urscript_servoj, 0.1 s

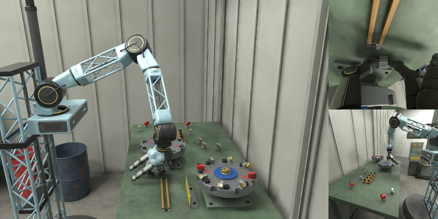R joints -9 63 -44 106 63 66 90, 589 -155 876, -18 37 -91, -95 -31 6, 21, tips 0 -23 176, 30 125 157, 0 21 179, -30 125 156. Torso joints 625. Base. Camera 631 -1371 1595, 0 95 -31, 100 -1 -3
servoj([-0.1569, 1.1041, -0.7628, 1.8518, 1.0945, 1.1432, 1.5781])
rq_move(219)
set_thumb([0.000, -0.023, 0.176])
set_index([0.030, 0.125, 0.157])
set_middle([0.000, 0.021, 0.179])
set_ring([-0.030, 0.125, 0.156])
set_torso([0.625])
set_base([0.000, 0.000, 0.0000])

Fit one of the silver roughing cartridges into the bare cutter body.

servoj([-0.1575, 1.1047, -0.7629, 1.8519, 1.0941, 1.1427, 1.5790])
rq_move(246)
set_thumb([0.000, -0.015, 0.172])
set_index([0.030, 0.123, 0.158])
set_middle([0.000, 0.007, 0.173])
set_ring([-0.030, 0.122, 0.159])
